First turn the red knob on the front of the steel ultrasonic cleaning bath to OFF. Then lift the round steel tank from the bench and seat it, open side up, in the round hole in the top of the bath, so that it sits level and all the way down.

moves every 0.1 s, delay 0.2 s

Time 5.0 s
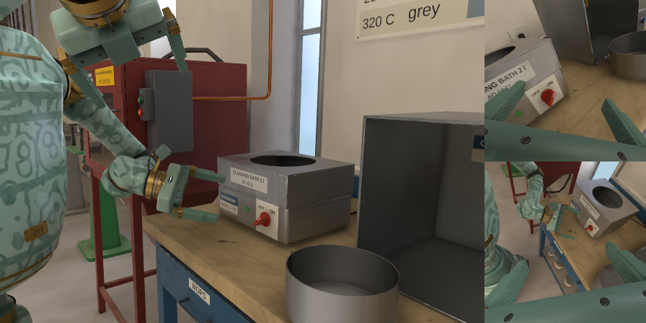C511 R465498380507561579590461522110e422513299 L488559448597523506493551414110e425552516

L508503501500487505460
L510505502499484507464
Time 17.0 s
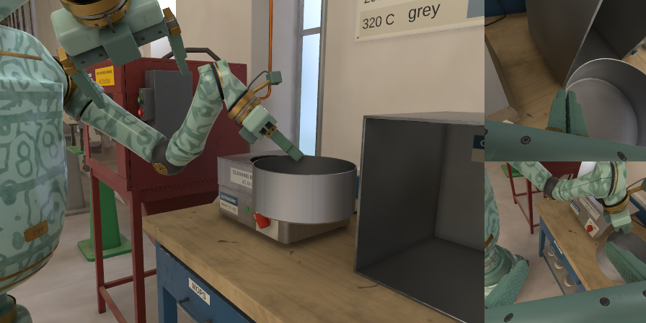C511 R465498380507561579590461522110e422513299 L529533431574567496496498400002e453540478

L487476548498494499500e496505506
L491483552499494499500e495505514
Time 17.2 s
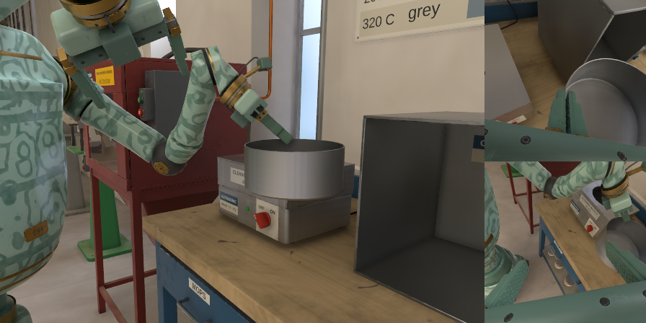C511 R465498380507561579590461522110e421513299 L524524440574567498500498400002e453540478

L495489555499494499500e495504523
L499496556499495499500e493504530
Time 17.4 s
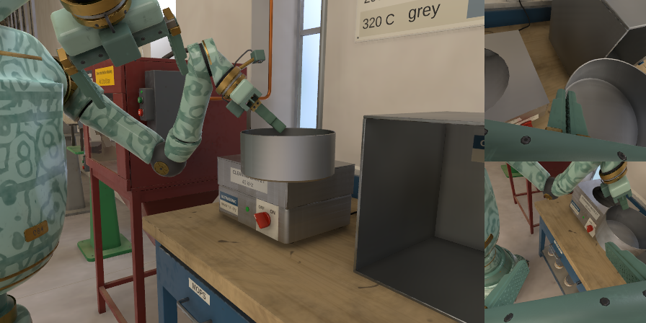C511 R465498380507561579590461522110e422513299 L521520450575567501503497400002e452541479

L501500557499495499500e491503534
L502501556499495500500e489502535
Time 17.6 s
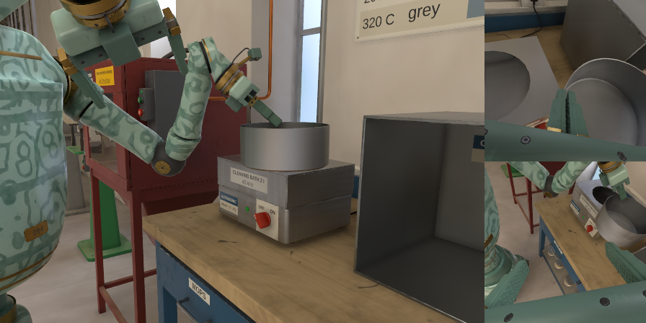C511 R465498380507561579590461522110e421513299 L521518461575566503507497400002e451542484

L501501555499495500500e488500535
L501502554499496499500e487500534
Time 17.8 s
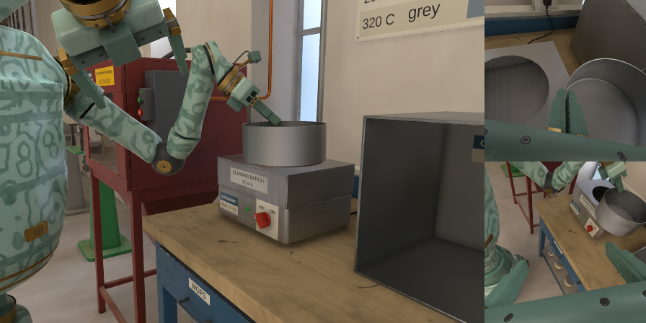C511 R465498380507561579590461522110e421513299 L521519473575566506510497401002e449543491

L502502555500495499500e486500532
L502502555500495499500e486498529
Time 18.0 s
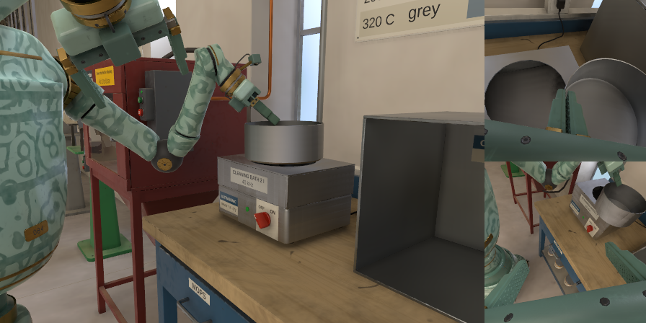C511 R465498380507561579590461522110e421513299 L521519482574567507513497401002e447543498

L502501554499495499500e486497527
L501501552499496500500e487496524
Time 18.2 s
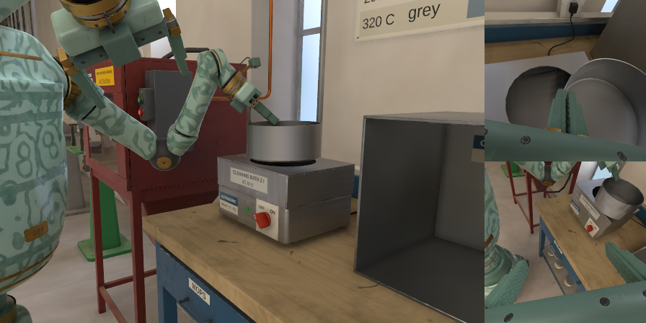C511 R465498380507561579590461522110e422513299 L522520496574566511516497401002e444543505

L501500547499496500500e489496520
L501499535499497499500e492497514
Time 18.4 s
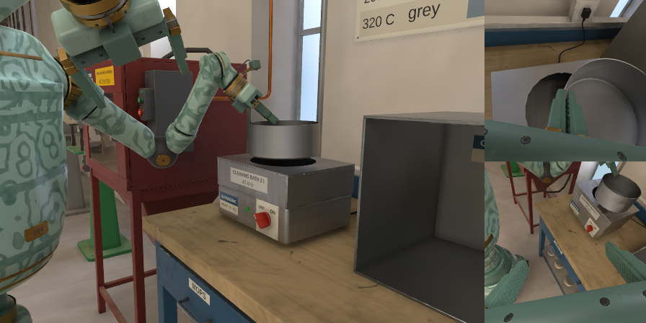C511 R465498380507561579590461522110e422513299 L522521508574566513519497402002e441542511

L500499523499498499500e494499509
L499499511
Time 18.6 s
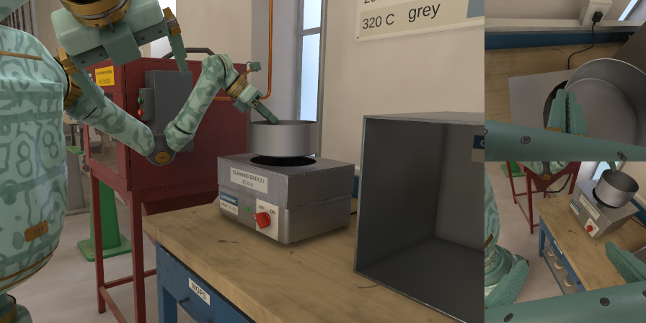C511 R465498380507561579590461522110e421513299 L523521517573567515522497402002e438541515

hold
L499498499
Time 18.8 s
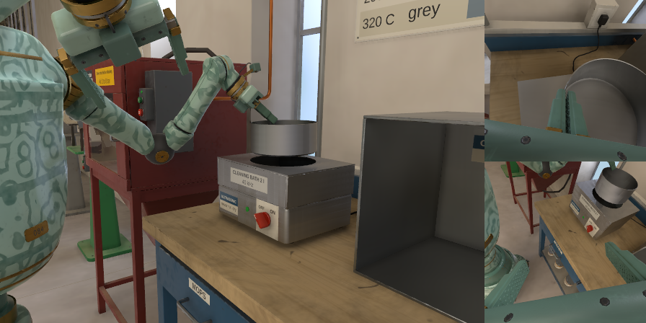C511 R465498380507561579590461522110e422513299 L523522521573566515523497403002e437541517

hold
L499499499
L499504499499500500500
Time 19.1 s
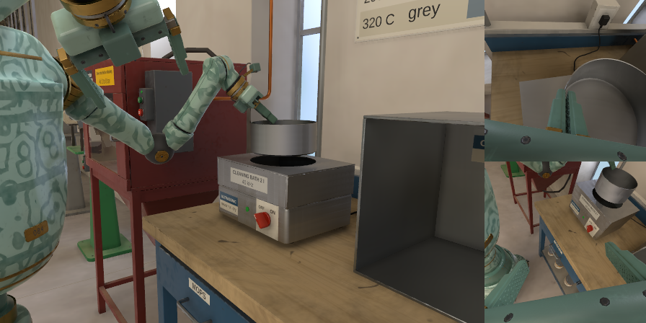C511 R465498380507561579590461522110e422513299 L523522521573566515523497403002e437541518

L500509499499500501500
L500511499
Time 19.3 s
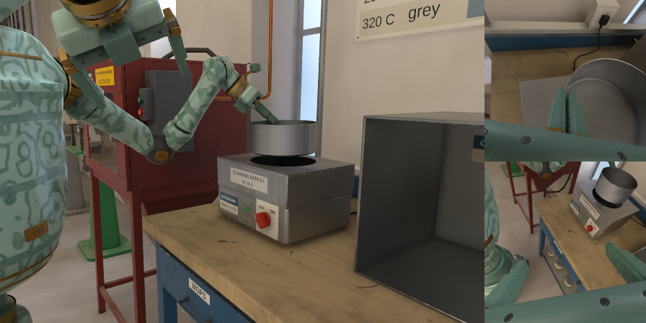C511 R465498380507561579590461522110e422513299 L523522521573566515523497403002e437541518

L499511499499500501500
L499511499
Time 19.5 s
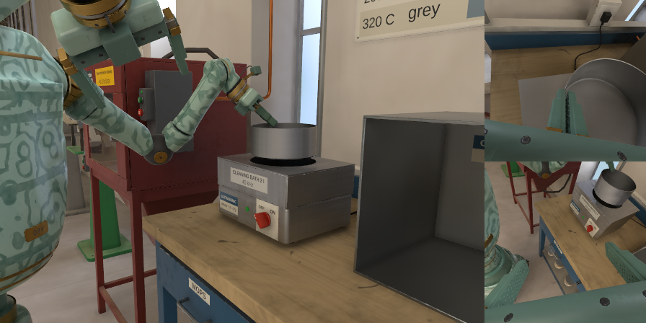C511 R465498380507561579590461522110e422513299 L523525521572567516523498403002e436541518

L499512500
L499513500
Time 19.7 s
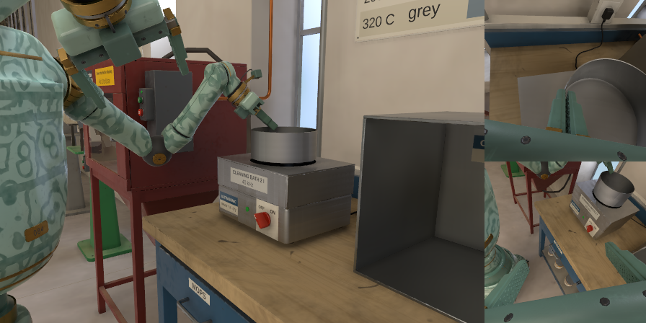C511 R465498380507561579590461522110e422513299 L523527521572568516523498403002e435542518

L499516499e491510497
L499519499e490511496
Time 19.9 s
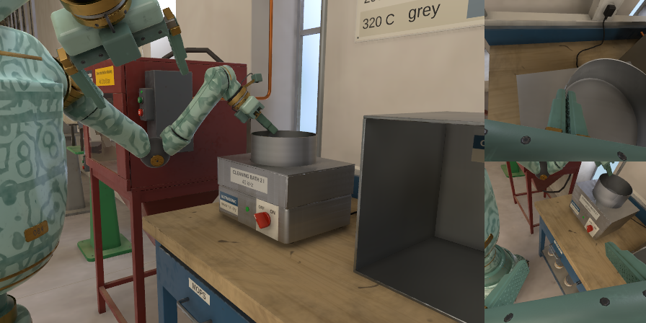C511 R465498380507561579590461522110e422513299 L523530521572568516523498403002e434544518

L499521499e489511497
L499520499501500500500
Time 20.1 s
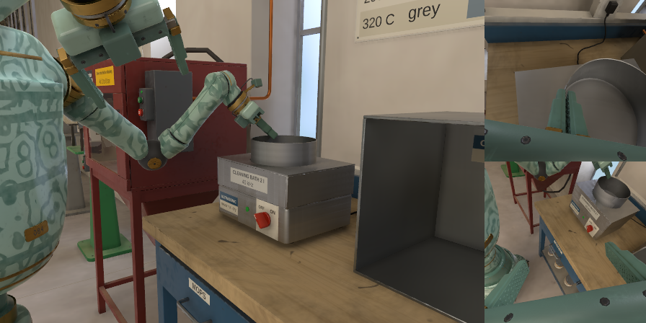C511 R465498380507561579590461522110e422513299 L523533521572568516523498403002e432545517

L499517499502500500500
L499513498502500500500
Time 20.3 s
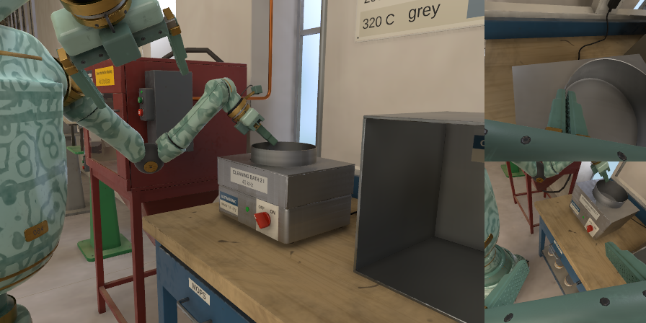C511 R465498380507561579590461522110e421513299 L523539521572568516523499403002e430548517

L499510498
L499504499500501500500
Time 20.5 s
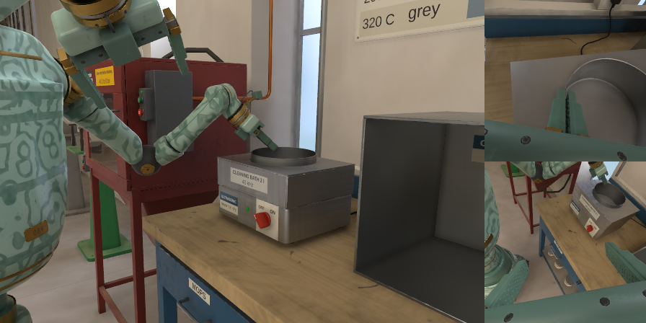C511 R465498380507561579590461522110e422513299 L523542521571568518523501403002e428549517

L499500500
hold
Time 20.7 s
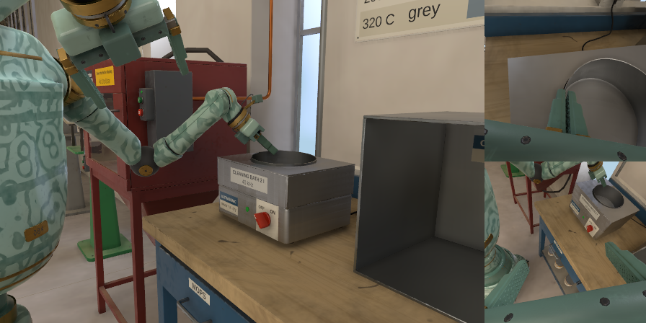C511 R465498380507561579590461522110e421513299 L523545521571568519523503403002e426550517

hold
L499499499500500500520
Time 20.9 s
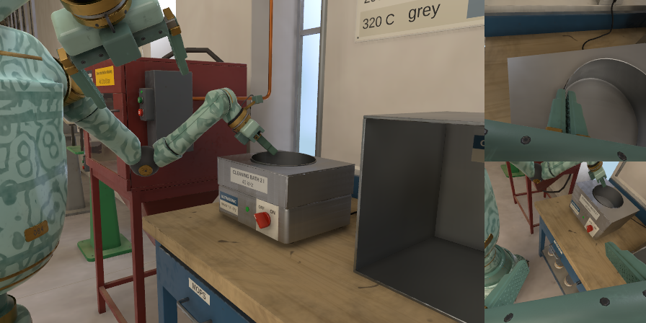C511 R465498380507561579590461522110e422513299 L523545521571568518522503403002e426550517

hold
hold
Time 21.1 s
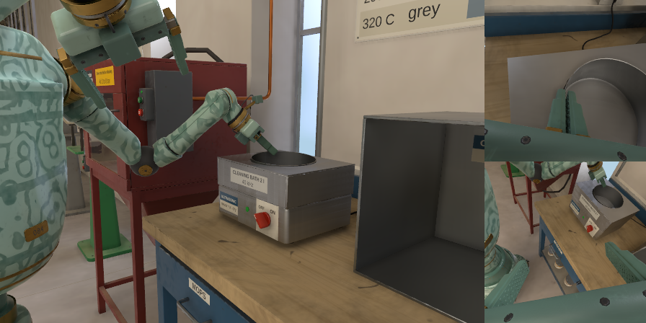C511 R465498380507561579590461522110e422513299 L523545521571568518522503403007e426550517

hold
L499498500500500500508
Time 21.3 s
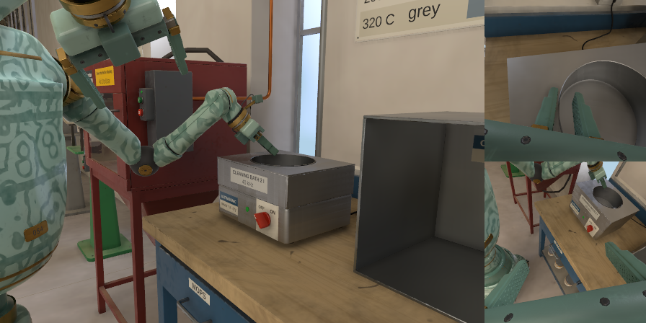C511 R465498380507561579590461522110e421513299 L523545520571568519522504403022e426550517

L496487499
L491475498500500500531e508496499
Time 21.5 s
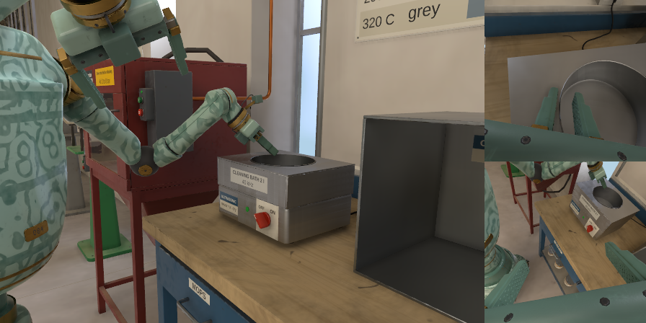C511 R465498380507561579590461522110e422513299 L523545521571568519522503403030e426550517

L480465495e508496498
L470461492500500500536e507495499
